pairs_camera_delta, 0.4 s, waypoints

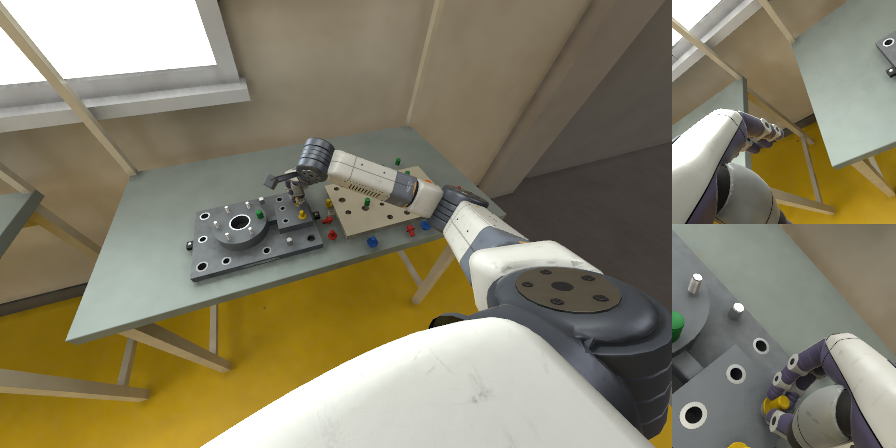R -113 -72 684, -1 64 77, -55 -65 53, 4, tips 15 38 124, 24 58 125, 6 56 124, -10 43 56, -22 42 51. L -504 124 178, 0 64 77, 47 68 -56, 96, tips 15 12 123, 21 -106 124, 4 -106 125, -13 -107 122, -28 -104 102. Base. Head -28 50. Camera 541, 0 -64 -77

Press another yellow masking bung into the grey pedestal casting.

R: position x=+1 y=+9 z=+9 rotation rx=-0.4 ry=+0.2 rz=-0.2 grip=-4 thumb thumb_x=+2 thumb_y=+12 thumb_z=-4 index index_x=-2 index_y=-8 index_z=-3 middle middle_x=+0 middle_y=-5 middle_z=-2 ring ring_x=+0 ring_y=+0 ring_z=+0 little little_x=+1 little_y=-1 little_z=+1 | L: position x=+0 y=+0 z=+1 rotation rx=-0.1 ry=+0.0 rz=+0.0 | base forward=+0 left=+0 turn_left=+0.0 | head pan=+0.1 tilt=+0.0
